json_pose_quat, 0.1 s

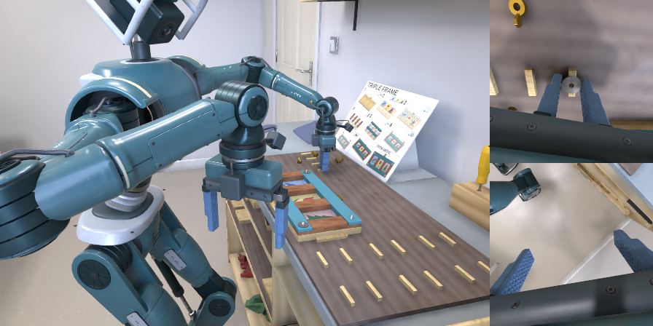R 300 -331 194, 0 0 -100, 94 -34 0, 110. L 488 372 30, 0 0 -100, 13 -99 0, 27. Base. Camera 368 -844 515, -12 92 -36, 99 12 -2
{"right": {"position": [0.300, -0.331, 0.194], "rotation": [0.002, -0.820, -0.573, -0.001], "gripper": 0.110}, "left": {"position": [0.488, 0.372, 0.030], "rotation": [0.000, 0.998, 0.065, 0.000], "gripper": 0.027}, "base": [0.000, 0.000, 0.000]}

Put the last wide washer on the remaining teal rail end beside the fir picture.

{"left": {"gripper": 0.021}}
